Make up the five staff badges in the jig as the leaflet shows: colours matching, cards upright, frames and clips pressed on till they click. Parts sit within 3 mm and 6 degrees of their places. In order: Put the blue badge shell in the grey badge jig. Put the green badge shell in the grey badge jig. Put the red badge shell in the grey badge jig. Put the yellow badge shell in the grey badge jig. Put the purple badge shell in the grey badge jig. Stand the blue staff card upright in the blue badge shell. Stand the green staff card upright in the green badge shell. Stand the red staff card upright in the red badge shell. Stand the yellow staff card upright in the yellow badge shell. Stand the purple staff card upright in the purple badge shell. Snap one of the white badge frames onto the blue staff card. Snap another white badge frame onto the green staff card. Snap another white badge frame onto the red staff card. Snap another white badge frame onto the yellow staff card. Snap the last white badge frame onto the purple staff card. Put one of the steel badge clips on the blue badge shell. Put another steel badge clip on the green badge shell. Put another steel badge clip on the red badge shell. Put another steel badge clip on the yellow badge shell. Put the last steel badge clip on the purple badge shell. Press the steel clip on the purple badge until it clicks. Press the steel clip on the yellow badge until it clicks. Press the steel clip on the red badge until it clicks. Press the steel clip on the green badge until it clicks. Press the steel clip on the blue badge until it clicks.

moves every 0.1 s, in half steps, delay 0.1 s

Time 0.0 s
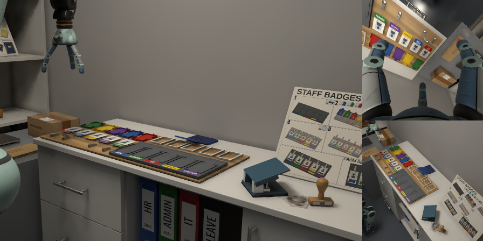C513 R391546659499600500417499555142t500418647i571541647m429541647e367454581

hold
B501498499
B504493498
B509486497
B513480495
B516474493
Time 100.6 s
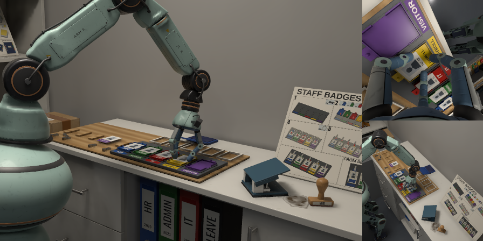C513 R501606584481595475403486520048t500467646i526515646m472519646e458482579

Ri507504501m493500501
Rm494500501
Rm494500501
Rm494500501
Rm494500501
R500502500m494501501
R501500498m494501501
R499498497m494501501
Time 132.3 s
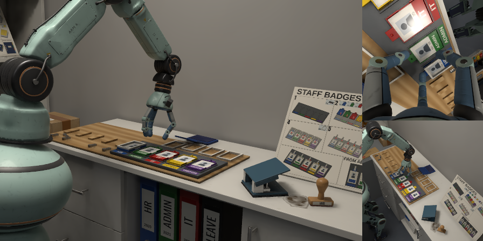C513 R480597621482595476403486517065t500459647i535520647m465520647e445479595

R554510570
R545520558
R533528545502498501500
R519526526
R506518508
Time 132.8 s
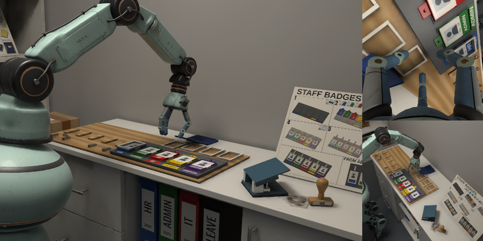C513 R492603637480595476403484516066t500459647i535520647m464520647e452494603

R500510500
hold
R500502500
hold
hold
R500510500500502500500
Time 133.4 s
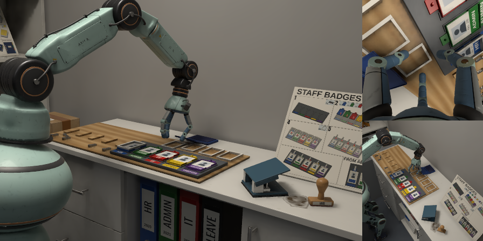C513 R492604637481595476403484516066t500459647i535520647m464520647e452495603

R502520501
R502522501
R499516502
R500510500
R500506500
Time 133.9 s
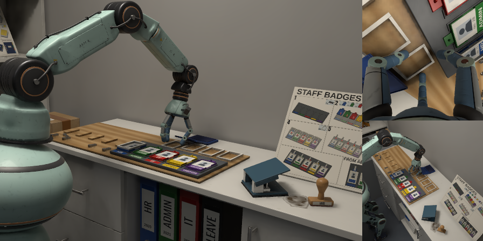C513 R492608637480595476403484517066t500459647i535520647m464520647e453497604

hold
hold
Rt500506500i495497500m506497500
Rt500501500i498499500m502499500
Rt500505499i493496498m507496498
Rt500509498i489494497m511494497
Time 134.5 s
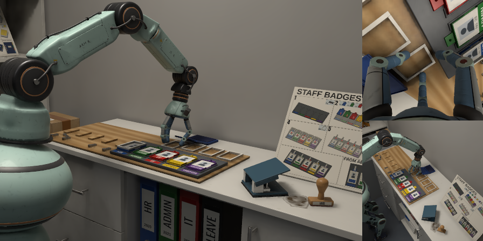C513 R492609637481595476403484517060t500462647i533519647m467519647e453498604

R500502500m511494497
hold
hold
hold
R498498499
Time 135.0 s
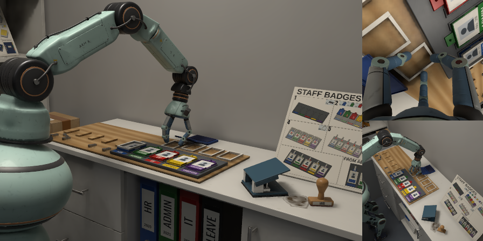C513 R492609637481595476403485517047t500465646i522513644m472520646e453498604

R499496497
R499492497
R497486497
R497474497
R494464492
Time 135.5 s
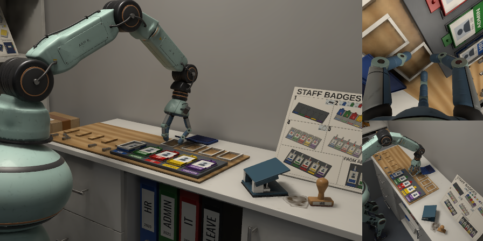C513 R492605636481595477403484517047t500465646i522513644m473520646e452495603

R481458474498500499500
R467458455
R452474437498502499500
R442492423
R438498417497502501500
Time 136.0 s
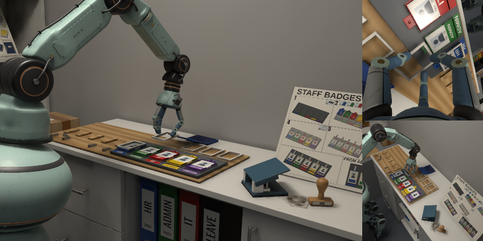C513 R481598622481595476403486518047t500465646i522513644m473520646e445479595

R437500419497502501500
R448508435498502499500
R465514454
R483516477
R496514494
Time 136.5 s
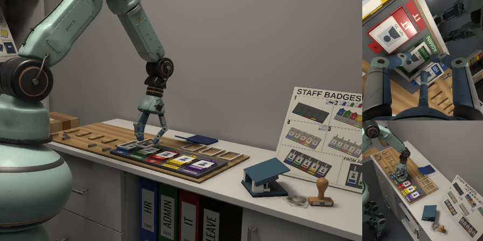C513 R470600607481595475403486519047t500465646i522513644m473520646e440471589

R500510500
hold
hold
hold
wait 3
R503506499498504506500
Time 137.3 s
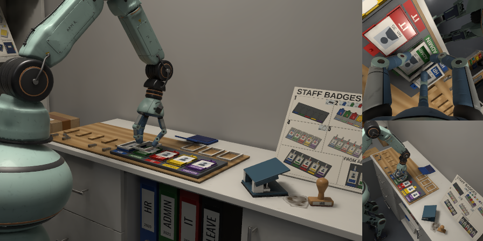C513 R470601607481595475403486520047t500465646i522513644m473520646e440472590

R504512499498506512500
R503514499
R502510501
R503504499
R506500500
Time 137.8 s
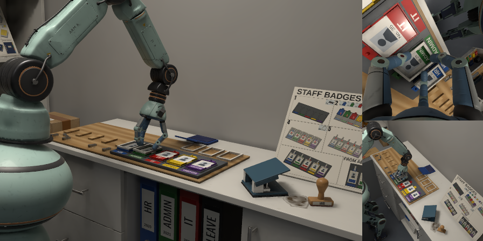C513 R470603607476594475404481522047t500465646i522513644m473520646e444476591

R504502499499500497500
R502502501499500496500
R497502501499500496500
R497502501500500494500
hold
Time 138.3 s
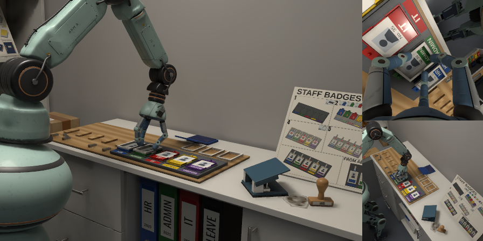C513 R470604607479594474404485522047t500466646i522513644m473521646e443475591

hold
hold
R498506499506500496500
R499510497512500491500
R497516497517500487500
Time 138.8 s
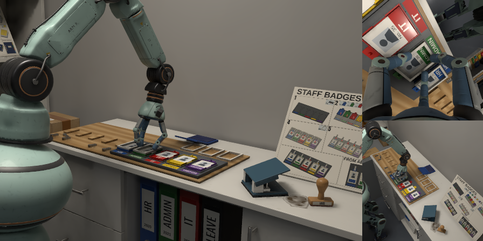C513 R470604607483596478403488522046t500466646i522513644m473522646e442473589

R495522496522500485500
R495528496520498486500
R495534496514498490500
R496538499508500496500
R496540499
